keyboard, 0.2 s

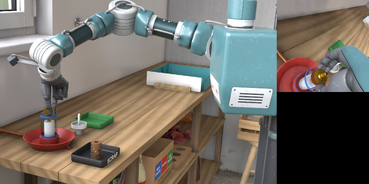R -266 379 1233, -1 100 1, 2 -1 100, 24, tips 9 28 123, 25 69 125, 6 67 125, -10 40 62, -21 39 57. Base. Camera 502, 1 25 97, 100 -4 0

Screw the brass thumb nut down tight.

> e12 x17 thumb 1 3 -1 index 0 -2 0 middle 0 -1 -1 little 0 1 -1
